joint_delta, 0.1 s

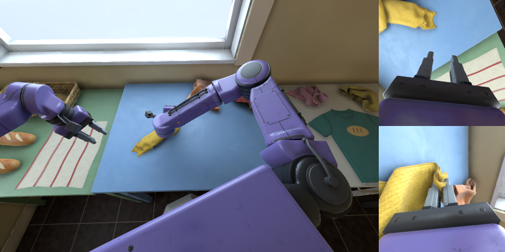R joints 95 24 58 105 3 104 2, 566 -138 859, 71 -38 -59, 52 -27 81, 13. L joints 113 51 64 102 91 89 -144, 490 186 963, -10 -24 -96, -34 92 -20, 39. Torso joints 730. Base. Head -24 57. Camera 114 -28 1432, 49 -22 -84, -41 -91 0

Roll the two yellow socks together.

R504491489506480518509507 B500500500
